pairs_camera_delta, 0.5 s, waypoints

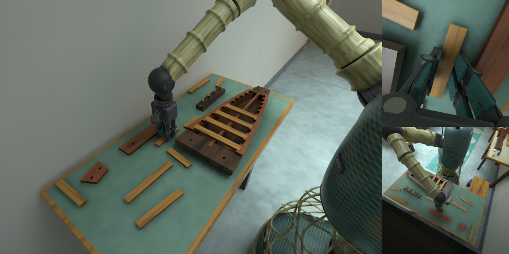R -95 25 816, -1 75 66, -81 -40 44, 23. Base. Camera 587, 0 -74 -67

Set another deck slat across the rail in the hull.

position x=+37 y=-57 z=-29 rotation rx=+0.0 ry=-7.1 rz=-6.2 grip=-22 | base forward=+0 left=+0 turn_left=+0.0
